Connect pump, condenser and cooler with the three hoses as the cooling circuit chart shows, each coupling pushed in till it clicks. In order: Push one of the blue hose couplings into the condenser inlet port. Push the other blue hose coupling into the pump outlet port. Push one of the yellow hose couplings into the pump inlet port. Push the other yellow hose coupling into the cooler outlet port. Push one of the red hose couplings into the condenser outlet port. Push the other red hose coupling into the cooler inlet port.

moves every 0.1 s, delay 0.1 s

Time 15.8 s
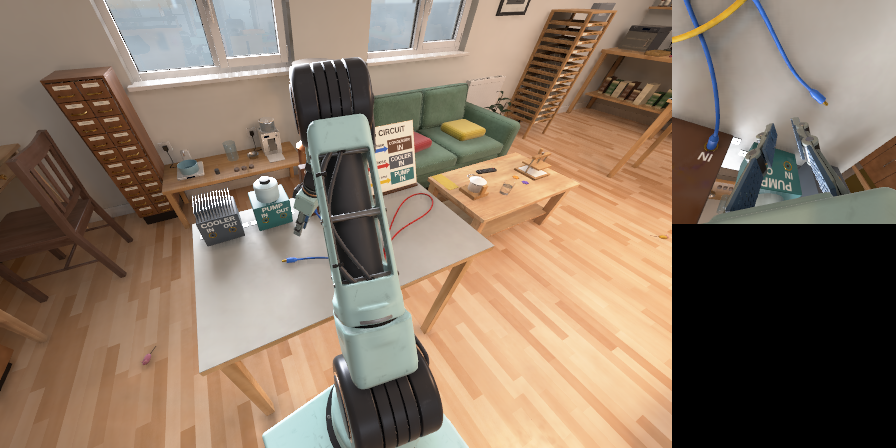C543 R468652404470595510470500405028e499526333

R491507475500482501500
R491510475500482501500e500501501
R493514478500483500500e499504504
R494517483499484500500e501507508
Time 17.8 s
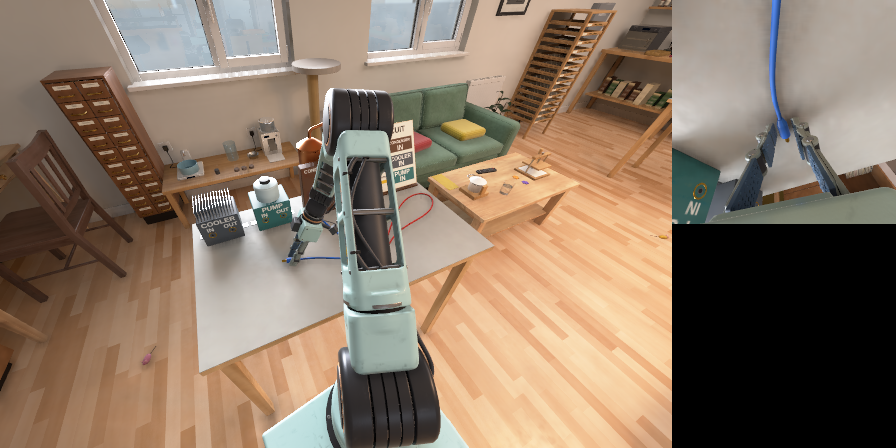C543 R463671389460591490524500403028e507538345

R501501500
R501501500500500500471
R500500500
hold
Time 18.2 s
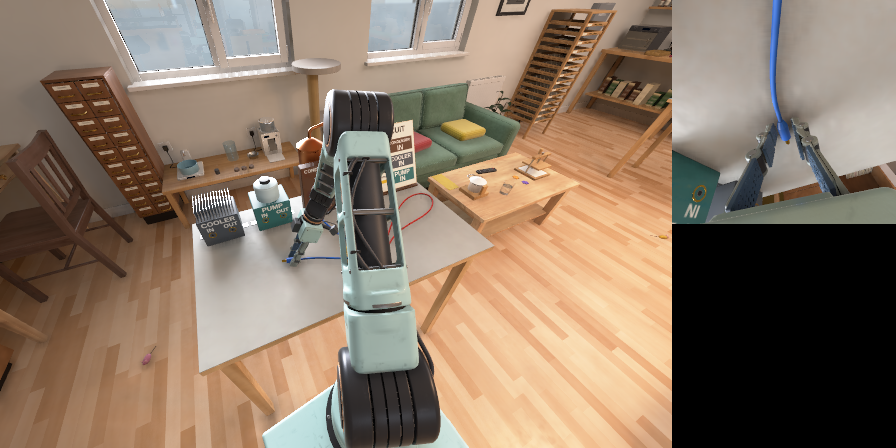C543 R463671389460591490524500403017e507538345

hold
hold
hold
R500499500
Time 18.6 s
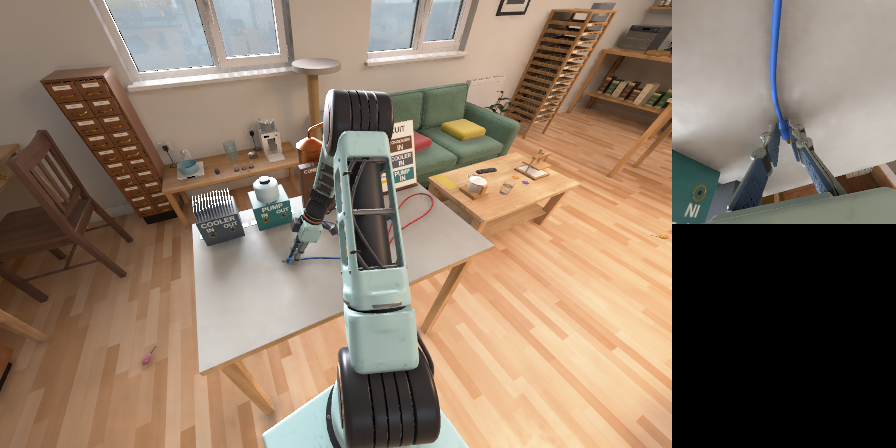C543 R463671389460591490524500403016e507538345

R500492500500502500500
R500484500500505499500
R500482501500509499500
R499486502500513499500
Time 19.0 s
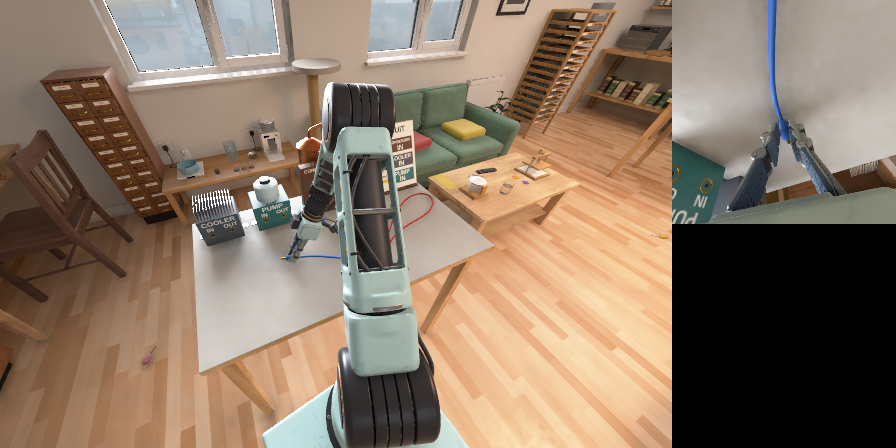C543 R463665390460591493517500401016e507533341

R499487504500517498500
R498486505500519498500
R497487506500519498500
R497489508500518498500
